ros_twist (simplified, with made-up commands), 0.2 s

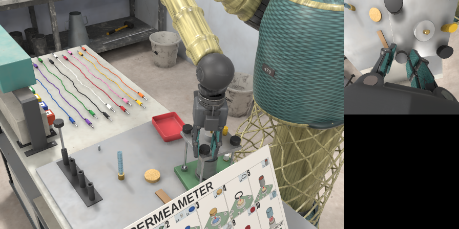R 600 206 214, 1 0 -100, -89 46 -1, 37. Base. Camera 1047 772 840, -41 -69 -59, -87 49 4

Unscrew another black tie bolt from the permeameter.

twist: {linear: {x: 0.001, y: 0.002, z: -0.003}, angular: {x: 0.00, y: 0.00, z: -2.03}}
gripper: {position: 0.037}
cmd_vel: {linear: {x: 0.000, y: 0.000}, angular: {z: 0.00}}
